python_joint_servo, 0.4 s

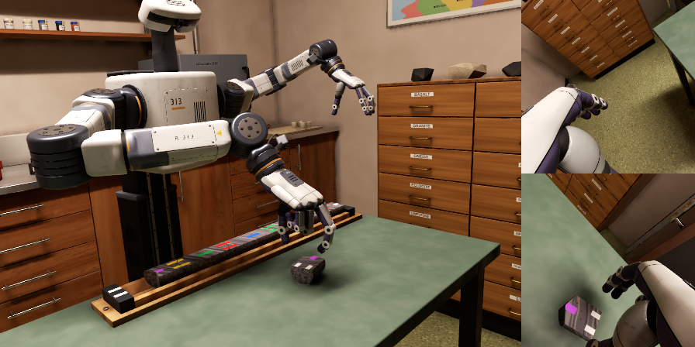R joints 76 46 -81 102 51 -69 55, 615 -177 80, 0 0 -100, 99 10 0, 62, tips 15 8 125, 24 85 126, 6 85 126, -10 40 66, -21 39 60. L joints 61 107 -40 123 95 -69 23, 400 440 266, 0 0 -100, -100 0 0, 96, tips 15 12 123, 21 -106 124, 4 -106 125, -13 -107 122, -28 -104 102. Torso joints 686. Base. Camera 1024 -783 366, -62 75 -21, 78 63 -6
right.servo_j([1.333, 0.796, -1.407, 1.779, 0.894, -1.196, 0.956])
right.gripper.move(0.062)
right.move_thumb(0.015, 0.008, 0.125)
right.move_index(0.024, 0.085, 0.126)
right.move_middle(0.006, 0.085, 0.126)
right.move_ring(-0.010, 0.040, 0.066)
right.move_little(-0.021, 0.039, 0.060)
left.servo_j([1.066, 1.867, -0.705, 2.150, 1.660, -1.203, 0.403])
left.gripper.move(0.096)
left.move_thumb(0.015, 0.012, 0.123)
left.move_index(0.021, -0.106, 0.124)
left.move_middle(0.004, -0.106, 0.125)
left.move_ring(-0.013, -0.107, 0.122)
left.move_little(-0.028, -0.104, 0.102)
torso.move(0.686)
base.move(0.000, 0.000, 0.000)

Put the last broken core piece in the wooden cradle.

right.servo_j([1.286, 0.764, -1.453, 1.760, 0.810, -1.153, 1.026])
right.move_thumb(0.015, 0.007, 0.125)
right.move_index(0.024, 0.086, 0.126)
right.move_middle(0.006, 0.086, 0.126)
left.servo_j([1.066, 1.867, -0.704, 2.150, 1.661, -1.204, 0.403])
